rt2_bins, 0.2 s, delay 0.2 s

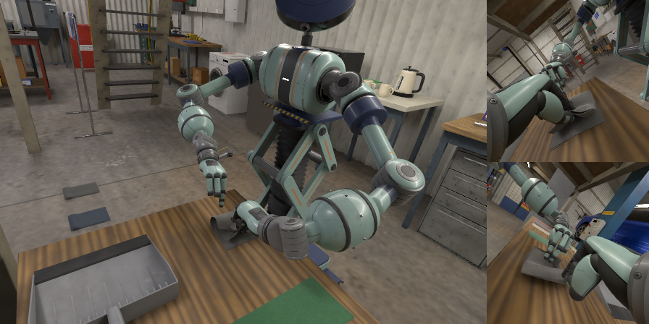R 506 213 903, 18 53 -83, 26 79 56, 0, tips 21 44 80, 18 45 124, 6 44 74, -10 40 66. L 489 304 883, 0 -50 -87, 0 87 -50, 0, tips 14 -37 126, 24 -49 125, 7 -51 126, -10 -43 55. Camera 849 758 1379, -53 -71 -46, -82 56 9

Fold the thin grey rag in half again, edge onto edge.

0 128 131 113 128 128 128 255 128 128 128 129 128 128 128 128 128 128 128 128 128 128 128 128 128 128 255 128 128 128 128 128 128 128 128 128 128 128 128
